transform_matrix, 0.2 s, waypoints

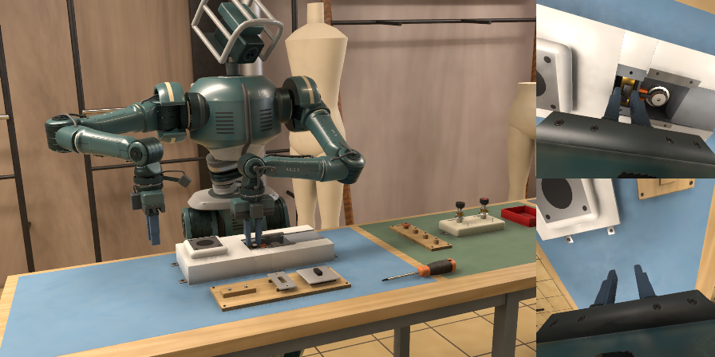R 424 -331 137, 1 0 -100, 100 3 1, 31. L 339 -57 59, -1 -1 -100, -1 100 -1, 17. Base. Camera 1665 -469 556, -92 32 -23, 34 94 -3
right matrix: -0.035 0.999 0.008 0.424 0.999 0.035 0.004 -0.331 0.004 0.008 -1.000 0.137; gripper: 0.031
left matrix: -1.000 -0.010 -0.011 0.339 -0.010 1.000 -0.011 -0.057 0.011 -0.010 -1.000 0.059; gripper: 0.017
base: 0.000 0.000 0.000

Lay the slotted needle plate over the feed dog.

right matrix: -0.241 0.971 0.007 0.440 0.971 0.241 0.006 -0.292 0.004 0.008 -1.000 0.128; gripper: 0.053
left matrix: -1.000 -0.010 -0.011 0.340 -0.010 1.000 -0.012 -0.043 0.012 -0.012 -1.000 0.077; gripper: 0.018
